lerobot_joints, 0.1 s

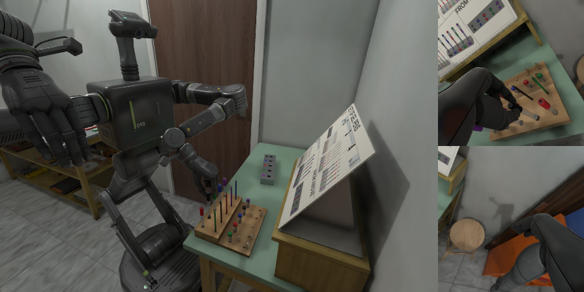R joints 109 79 -62 118 -90 99 -142, 370 -363 436, 0 0 -100, 100 0 0, 96, tips 15 -12 123, 21 106 124, 4 106 125, -13 107 122, -28 104 102. L joints 94 3 -107 107 54 -99 128, 412 -40 142, 7 2 -100, -93 -36 -7, 0, tips 14 -36 124, 16 -59 125, 6 -44 68, -10 -40 60, -21 -39 55. Torso joints 296. Base. Camera 797 -464 589, -56 72 -42, 79 61 -2
{"right_j1.pos": 108.5, "right_j2.pos": 79.3, "right_j3.pos": -62.0, "right_j4.pos": 117.7, "right_j5.pos": -89.7, "right_j6.pos": 98.6, "right_j7.pos": -142.5, "right_grip.pos": 100, "right_thumb_x.pos": 14.9, "right_thumb_y.pos": -12.1, "right_thumb_z.pos": 123.1, "right_index_x.pos": 21.1, "right_index_y.pos": 105.7, "right_index_z.pos": 124.2, "right_middle_x.pos": 3.9, "right_middle_y.pos": 106.3, "right_middle_z.pos": 125.3, "right_ring_x.pos": -12.5, "right_ring_y.pos": 106.7, "right_ring_z.pos": 121.6, "right_little_x.pos": -28.2, "right_little_y.pos": 104.4, "right_little_z.pos": 102.2, "left_j1.pos": 93.7, "left_j2.pos": 2.6, "left_j3.pos": -107.1, "left_j4.pos": 106.7, "left_j5.pos": 53.8, "left_j6.pos": -98.6, "left_j7.pos": 128.3, "left_grip.pos": 0, "left_thumb_x.pos": 14.4, "left_thumb_y.pos": -36.4, "left_thumb_z.pos": 124.2, "left_index_x.pos": 16.1, "left_index_y.pos": -58.6, "left_index_z.pos": 124.9, "left_middle_x.pos": 6.5, "left_middle_y.pos": -44.0, "left_middle_z.pos": 68.1, "left_ring_x.pos": -9.6, "left_ring_y.pos": -39.8, "left_ring_z.pos": 60.2, "left_little_x.pos": -20.7, "left_little_y.pos": -39.3, "left_little_z.pos": 54.6, "t1.pos": 296.0, "forward.pos": 0.0, "left.pos": 0.0, "turn_left.pos": 0.0}

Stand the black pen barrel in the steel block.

{"right_j1.pos": 108.4, "right_j2.pos": 79.4, "right_j3.pos": -62.1, "right_j4.pos": 117.8, "right_j5.pos": -89.7, "right_j6.pos": 98.5, "right_j7.pos": -142.5, "right_grip.pos": 100, "right_thumb_x.pos": 14.9, "right_thumb_y.pos": -12.0, "right_thumb_z.pos": 123.1, "right_index_x.pos": 21.1, "right_index_y.pos": 105.6, "right_index_z.pos": 124.3, "right_middle_x.pos": 3.9, "right_middle_y.pos": 106.3, "right_middle_z.pos": 125.3, "right_ring_x.pos": -12.6, "right_ring_y.pos": 106.7, "right_ring_z.pos": 121.6, "right_little_x.pos": -28.2, "right_little_y.pos": 104.3, "right_little_z.pos": 102.2, "left_j1.pos": 97.7, "left_j2.pos": 3.7, "left_j3.pos": -103.4, "left_j4.pos": 108.5, "left_j5.pos": 58.2, "left_j6.pos": -100.6, "left_j7.pos": 126.5, "left_grip.pos": 0, "left_thumb_x.pos": 16.0, "left_thumb_y.pos": -48.2, "left_thumb_z.pos": 120.5, "left_index_x.pos": 17.7, "left_index_y.pos": -48.2, "left_index_z.pos": 121.2, "left_middle_x.pos": 6.5, "left_middle_y.pos": -43.9, "left_middle_z.pos": 65.9, "left_ring_x.pos": -9.7, "left_ring_y.pos": -39.8, "left_ring_z.pos": 58.0, "left_little_x.pos": -20.6, "left_little_y.pos": -39.3, "left_little_z.pos": 53.1, "t1.pos": 296.7, "forward.pos": -0.1, "left.pos": -0.1, "turn_left.pos": 0.0}
